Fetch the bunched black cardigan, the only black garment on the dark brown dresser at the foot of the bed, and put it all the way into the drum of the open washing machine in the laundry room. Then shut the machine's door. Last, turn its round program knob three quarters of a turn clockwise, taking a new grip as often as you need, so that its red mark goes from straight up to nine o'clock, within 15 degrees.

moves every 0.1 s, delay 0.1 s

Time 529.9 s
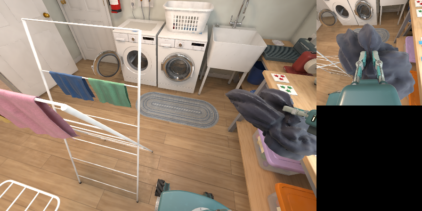C548 R605579314500553585599512493014 E514548

B542490488
B536491490
B531492491
B525494493
B519496495
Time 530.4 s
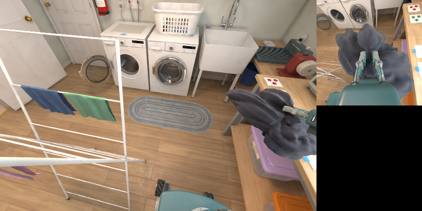C548 R605579314500553585599512493014 E514548

B513497496
B507498498
B503499499
B505501499
B511503499
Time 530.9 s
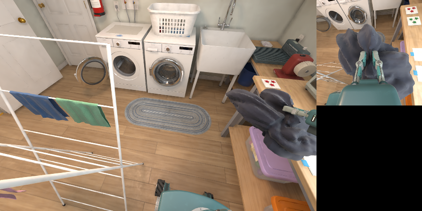C548 R605579314500553585599512493014 E514548

B517504498
B523504496
B529505495
B535506495
B540508495
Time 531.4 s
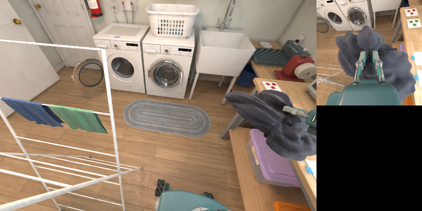C548 R605579314500553585599512493014 E514548

B544509494
B548509493
B553510492
B557511491
B560511491
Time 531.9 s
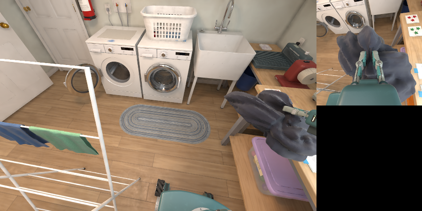C548 R605579314500553585599512493014 E514548

B563512491
B566512490
B568512490
B569513490
B570513489
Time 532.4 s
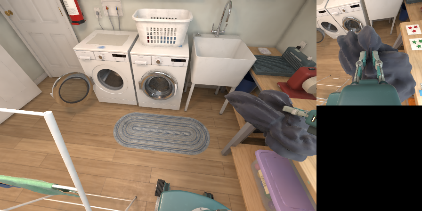C548 R605579314500553585599512493014 E514548

B571513489
B571513490
B571513490
B570513489
B569513490
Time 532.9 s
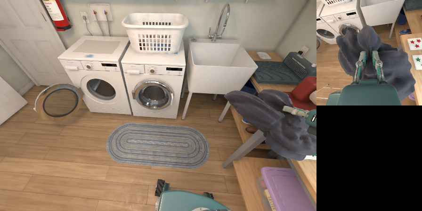C548 R605579314500553585599512493014 E514548

B566513490
B564512490
B561511491
B558511492
B555510492
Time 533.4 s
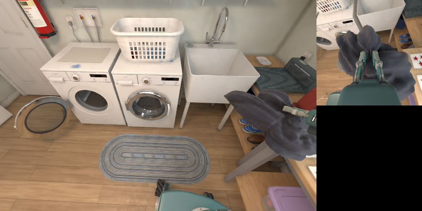C548 R605579314500553585599512493014 E514548

B551510492
B546509493
B541508494
B536507495
B531506495
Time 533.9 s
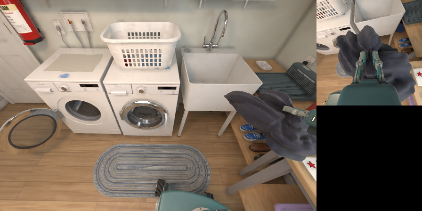C548 R605579314500553585599512493014 E514548

B526505496
B520504497
B514502498
B508501499
B503501499
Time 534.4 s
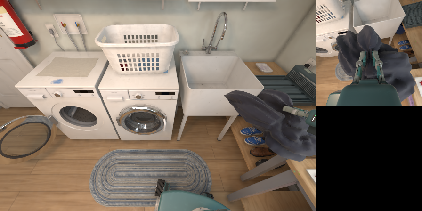C548 R605579314500553585599512493014 E514548

B500506499
B501513498
B503522497
B504530496
B504538494
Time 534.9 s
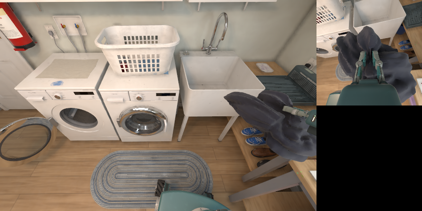C548 R604580314499553585599512493014 E514548

B505544493
B507549492
B508554491
B508559491
B508563490
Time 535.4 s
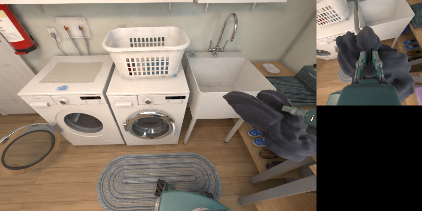C548 R604579314500553585599512493014 E514548

B509566490
B509567489
B509568489
B509569489
B509568489
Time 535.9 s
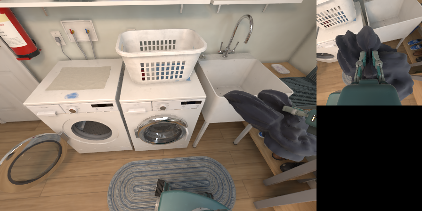C548 R605579314500553585599512493014 E514548

B509566490
B508563490
B508559491
B507554492
B506548492
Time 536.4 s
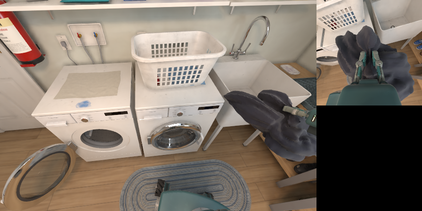C548 R605579314500553585599512493014 E514548

B505542493
B505536494
B504529495
B503521497
B501513498
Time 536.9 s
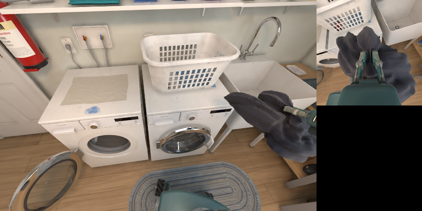C548 R606579314500553585599512493014 E514548

hold
B499504500
B497510499
B494519497
B491528497
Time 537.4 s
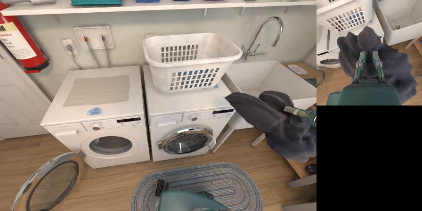C548 R605580314500553585599512493014 E514548

B488535496
B486540495
B484545494
B483549493
B482554493
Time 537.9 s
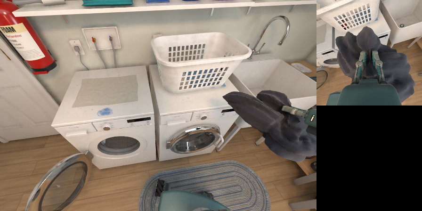C548 R604579314500553585599512493014 E514548

B480558493
B479562492
B478564491
B478566491
B477566492
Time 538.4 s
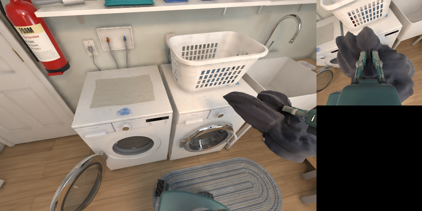C548 R604579314500553585599512493014 E514548

B477565492
B478564492
B479562492
B480559492
B481555492
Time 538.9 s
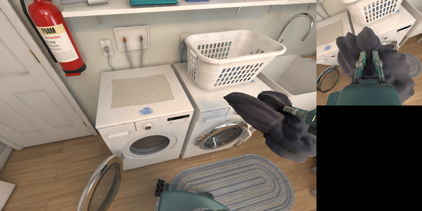C548 R605579314500553585599512493014 E514548

B483550493
B485545494
B487539495
B489533496
B491526497
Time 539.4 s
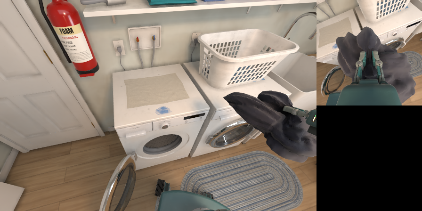C548 R605579314500553585599512493014 E514548

B493519498
B496511499
hold
hold
hold
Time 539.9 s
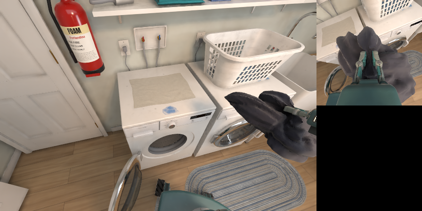C548 R606579314500553585599512493014 E514548

hold
hold
B500500500
hold
hold
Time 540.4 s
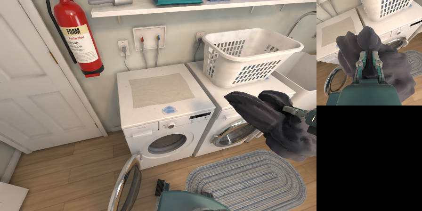C548 R605579314500553585599512493014 E514548

hold
hold
hold
R501499499
hold
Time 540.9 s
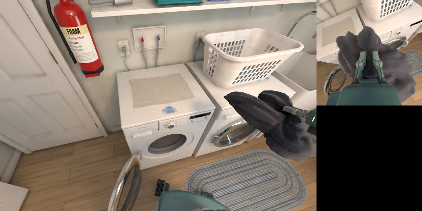C548 R605579314500553585599512493014 E514548

hold
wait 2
B504499499
B516495496
B529490492
B536487490
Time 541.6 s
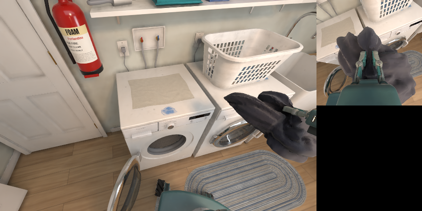C548 R605579314500553585599512493014 E514548

B531488492
B518493495
hold
hold
hold
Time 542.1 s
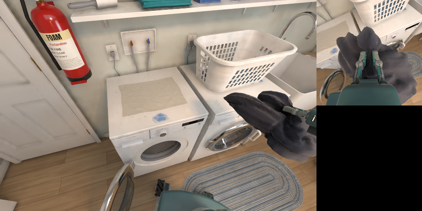C548 R605580314500553585599512493014 E514548

hold
hold
hold
hold
hold
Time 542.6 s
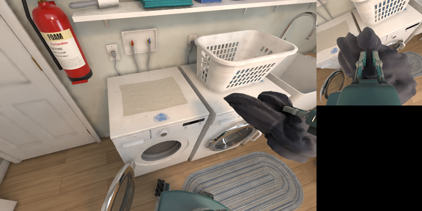C548 R605579314500553585599512493014 E514548

hold
R500503500
R500509501
R499517503500499501500
R498526505499499501500
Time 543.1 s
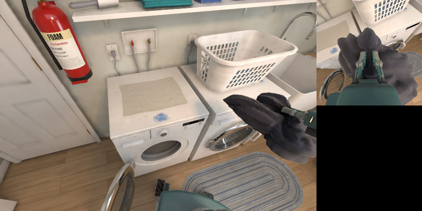C548 R605582314500553585599512493014 E514548

R498536507499498501500
R498543508499498502500
R498547509498498502500
R497548509498498501500
R497549509499498501500
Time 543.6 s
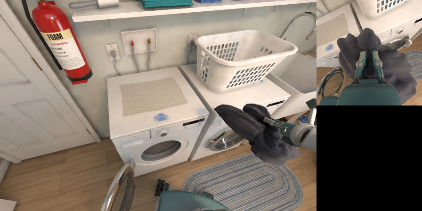C548 R604605319495555583599515496014 E514548

R497550509499498502500
R497550508498499503500
R497549507498500503500
R497549505498502503500
R497549503497504504500
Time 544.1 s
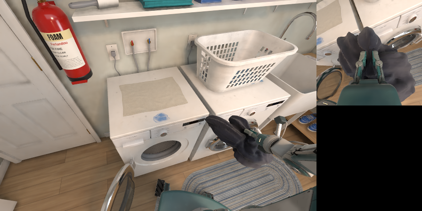C548 R602634324490557581598520498014 E514548

R498550501496506505500
R498551499496508505500
R496550498496509506500
R495548497496509506500
R491548496496509506500
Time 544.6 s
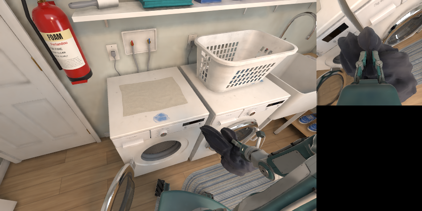C548 R600663325495562578594529483014 E514548

R486547495497509506500
R481545493498509506500
R478543492498509506500
R475541492498509506500
R472540491499508506500
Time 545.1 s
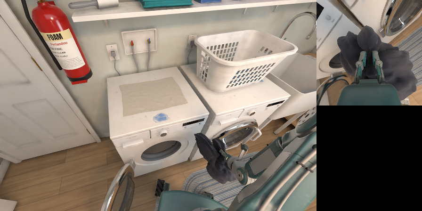C548 R591690322500565576586539466014 E514548

R470541491500505504500
R469541493501503502500
R468539494503501500500
R467537495504498499500
R467536495504496498500
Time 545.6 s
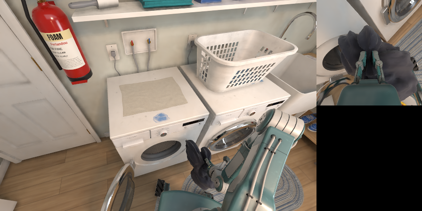C548 R574713319502564577581544462014 E514548

R466536495505495496500
R465536495506494496500
R464537496507493496500
R463536496507493495500
R463534495508493495500
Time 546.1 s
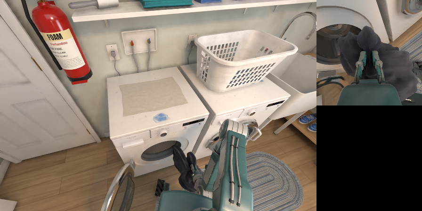C548 R555734318497555583588541476014 E514548

R465532495508492496500
R467530495508492496500
R471525496507494496500
R476519496506495497500
R484512497504496498500
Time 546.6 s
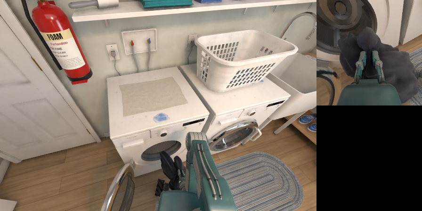C548 R537751316490543590593535494014 E514548

R492507498
R497502499
hold
R500498499
hold
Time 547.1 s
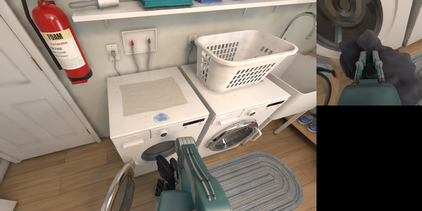C548 R534754315488541590594534497014 E514548

hold
hold
hold
hold
hold
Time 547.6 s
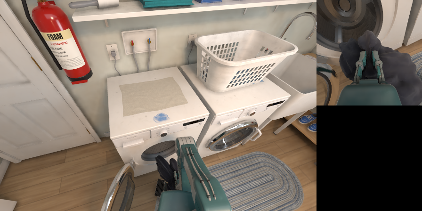C548 R534754315488541590594534497014 E514548

R500499500501500500500
hold
hold
R501498499
hold
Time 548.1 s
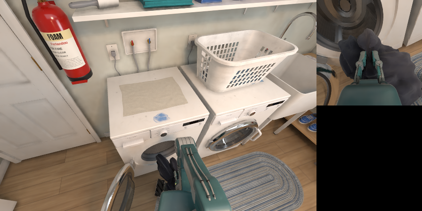C548 R533754316488540591594534497014 E514548

hold
hold
hold
hold
hold
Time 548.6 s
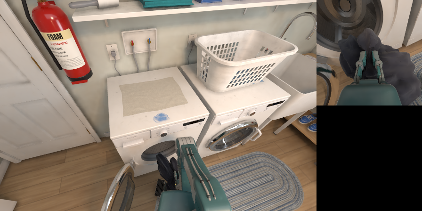C548 R534754316488541591594534497014 E514548

hold
hold
hold
hold
hold
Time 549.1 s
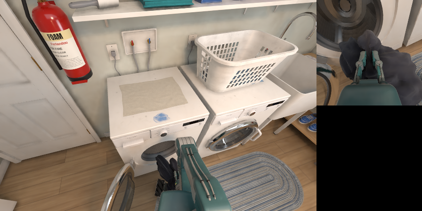C548 R534754316488541591594534497014 E514548

hold
hold
hold
hold
hold
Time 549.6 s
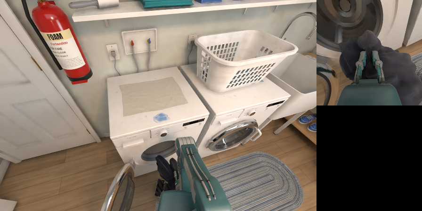C548 R534754316488541591594534497014 E514548

hold
hold
hold
hold
hold
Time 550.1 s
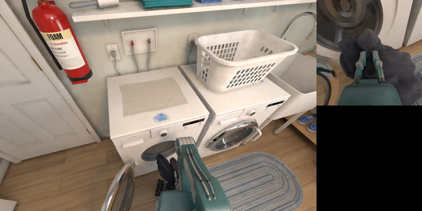C548 R534754316488541591594534497014 E514548

hold
hold
hold
hold
hold
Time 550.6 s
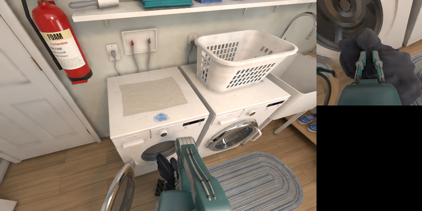C548 R534754316488541591594534497014 E514548

hold
hold
hold
hold
hold
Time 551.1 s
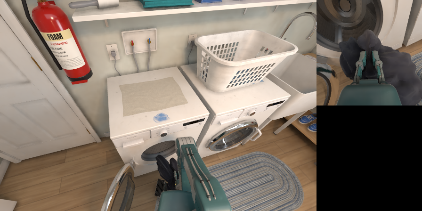C548 R534754316488541591594534497014 E514548

hold
hold
hold
hold
R495499505
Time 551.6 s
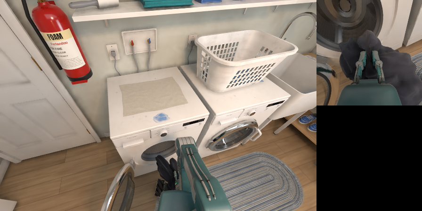C548 R534754316488541591594534497014 E514548

R489500512501499501500
R481502522503498501500
R473503531504498500500
R468504536504498500500
R467504537504498501500
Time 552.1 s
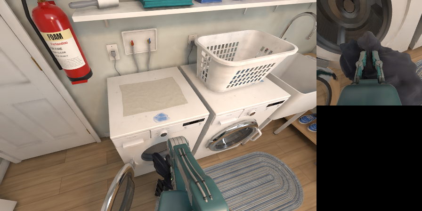C548 R523756327485536592594535501014 E514548

R469503538505498501500
R472503539505498501500
R478503540505498501500
R483503541505499501500
R485502541505499501500
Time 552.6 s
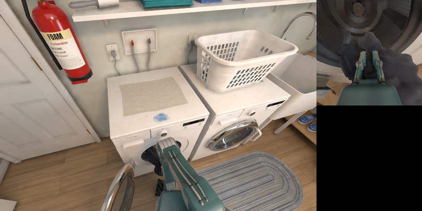C548 R509759350482527595593536508014 E514548

R486502541505498502500
R488502541504498501500
R488500542504498501500
R489498541504498501500
R491499538
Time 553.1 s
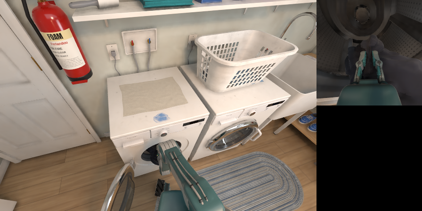C548 R501761373479520596592537512014 E514548

R492497536
R492496533
R493496529
R494496523
R496497515
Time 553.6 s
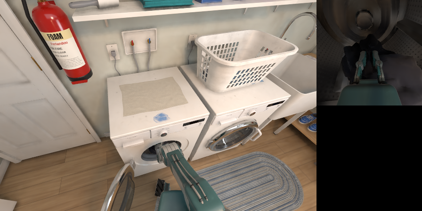C548 R497760392479519596592537513014 E514548

R498497509
hold
R500498500
hold
hold
